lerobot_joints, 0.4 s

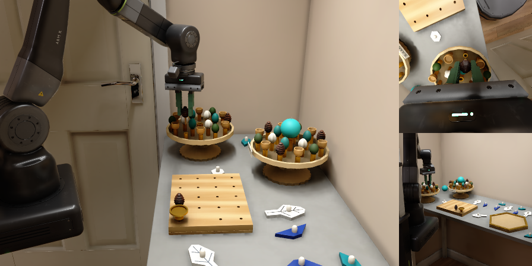R joints -20 33 89 0 58 -34, 523 100 180, 0 0 -100, -81 59 0, 23. Torso joints 469. Base. Camera 149 -915 559, 35 85 -39, 92 -39 -1
{"j1.pos": -20.1, "j2.pos": 32.8, "j3.pos": 89.3, "j4.pos": -0.1, "j5.pos": 57.9, "j6.pos": -34.0, "grip.pos": 21, "t1.pos": 469.5, "forward.pos": 0.0, "left.pos": 0.0, "turn_left.pos": 0.0}

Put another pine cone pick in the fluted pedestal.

{"j1.pos": -20.1, "j2.pos": 36.3, "j3.pos": 91.4, "j4.pos": -0.1, "j5.pos": 52.3, "j6.pos": -34.0, "grip.pos": 18, "t1.pos": 469.5, "forward.pos": -0.1, "left.pos": 0.1, "turn_left.pos": 0.0}
